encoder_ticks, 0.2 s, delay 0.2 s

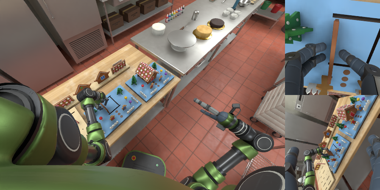R joints 38 -12 128 112 -101 92, 417 -192 1247, 57 74 -36, 22 -56 -80, 126, tips 0 -75 146, 12 74 147, -12 74 147. L joints 38 -3 100 32 -82 113, 412 423 925, -6 5 -100, 88 -47 -8, 23, tips 0 21 146, 12 -20 146, -12 -20 146. Torso joints 783. Base. Camera 98 18 1773, 50 13 -86, 26 -97 0
2482,1917,3509,3321,895,3094,126,0,-75,146,12,74,147,-12,74,147,2486,2011,3189,2416,1116,3335,23,0,21,146,12,-20,146,-12,-20,146,783,0,0,2048

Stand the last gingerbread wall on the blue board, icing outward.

2482,1917,3510,3321,895,3094,126,0,-75,146,12,74,147,-12,74,147,2517,2026,3271,2416,1038,3401,24,0,21,145,12,-20,146,-12,-20,146,783,0,0,2048
